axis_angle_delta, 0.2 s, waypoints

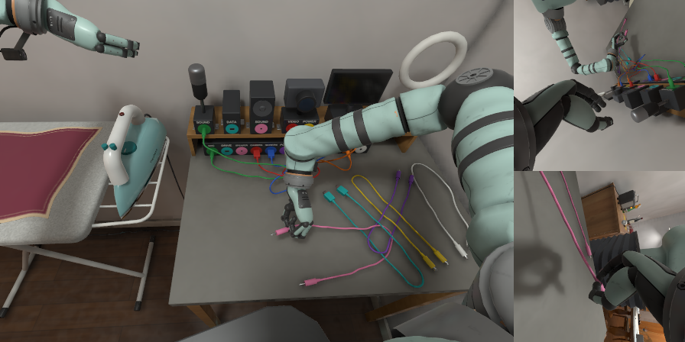R 323 -191 67, -9 45 -89, -99 -7 7, 0, tips 14 30 90, 16 46 92, 6 37 56. L 637 47 381, 53 -66 -53, 78 63 0, 20, tips 13 -23 105, 18 -55 105, 4 -56 105. Base. Head -19 46. Camera 122 -27 607, 57 -22 -79, -32 -95 3

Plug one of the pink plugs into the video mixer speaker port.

right position: 4.5 2.7 1.6; rotation: 0.37 -0.81 -0.46 0.3; gripper: 0.0; thumb: 0.1 0.2 -0.1; index: 0.1 -0.3 -0.2; middle: 0.0 0.0 0.0
left position: 0.0 0.0 -0.1; gripper: 2.0; thumb: 0.0 0.0 0.0; index: 0.0 0.0 0.0
base: 0.0 0.0 0.0
